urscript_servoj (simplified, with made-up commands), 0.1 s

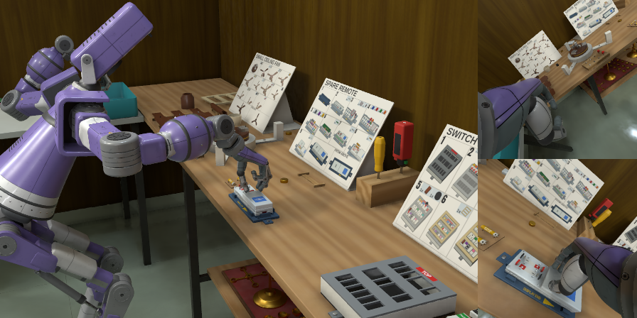R joints 118 89 -81 112 74 -58 28, 505 -406 65, 0 -1 -100, 100 -1 0, 24, tips 14 27 124, 23 66 125, 6 67 125, -10 40 66. L joints 148 135 -61 130 113 -97 -5, 199 440 202, 0 0 -100, -100 9 0, 8, tips 18 -30 106, 18 -64 108, 6 -43 74, -10 -41 66. Torso joints 287. Base. Camera -70 -1825 696, 33 88 -34, 93 -36 -3
right: servoj([2.0522, 1.5528, -1.4171, 1.9501, 1.2901, -1.0096, 0.4817])
right: rq_move(190)
right: set_thumb([0.014, 0.027, 0.124])
right: set_index([0.023, 0.066, 0.125])
right: set_middle([0.006, 0.067, 0.125])
right: set_ring([-0.010, 0.040, 0.066])
left: servoj([2.5765, 2.3571, -1.0673, 2.2685, 1.9727, -1.6967, -0.0804])
left: rq_move(234)
left: set_thumb([0.018, -0.030, 0.106])
left: set_index([0.018, -0.064, 0.108])
left: set_middle([0.006, -0.043, 0.074])
left: set_ring([-0.010, -0.041, 0.066])
set_torso([0.287])
set_base([0.000, 0.000, 0.0000])

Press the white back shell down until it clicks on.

right: servoj([2.0482, 1.5525, -1.4196, 1.9482, 1.2874, -1.0035, 0.4817])
right: set_thumb([0.015, 0.027, 0.124])
left: rq_move(233)
left: set_index([0.017, -0.064, 0.108])
left: set_middle([0.006, -0.043, 0.075])
left: set_ring([-0.010, -0.040, 0.065])
set_base([0.000, 0.000, 0.0001])
